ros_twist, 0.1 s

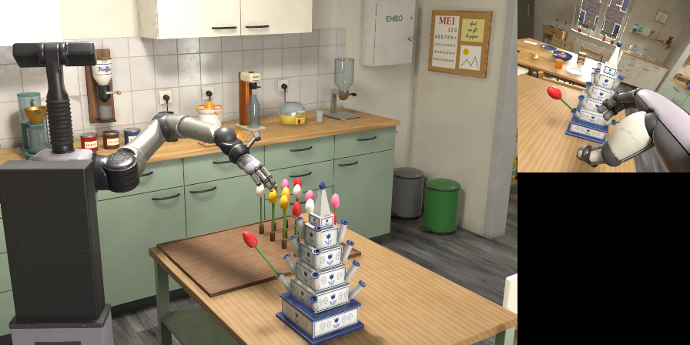R 25 -599 302, -3 -55 -83, -96 -23 18, 50, tips 13 8 105, 20 70 105, 6 70 105, -8 34 56. Base. Camera -1629 -550 833, 96 -1 -28, -1 -100 -1

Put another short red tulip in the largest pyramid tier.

twist: {linear: {x: 0.265, y: -0.092, z: 0.005}, angular: {x: 0.20, y: -0.01, z: 0.81}}
gripper: {position: 0.050}
thumb: {thumb_x: 0.000, thumb_y: 0.000, thumb_z: 0.000}
index: {index_x: 0.000, index_y: 0.000, index_z: 0.000}
middle: {middle_x: 0.000, middle_y: 0.000, middle_z: 0.000}
ring: {ring_x: 0.000, ring_y: 0.000, ring_z: 0.000}
cmd_vel: {linear: {x: 0.000, y: 0.000}, angular: {z: 0.00}}
